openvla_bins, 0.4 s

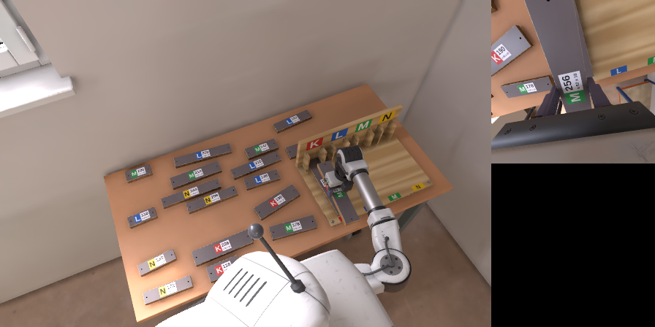R 332 100 1320, 4 54 84, 96 -25 12, 51. Base. Camera 1322, -5 -54 -84

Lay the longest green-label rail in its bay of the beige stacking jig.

149 122 126 127 120 114 96 128 128 128
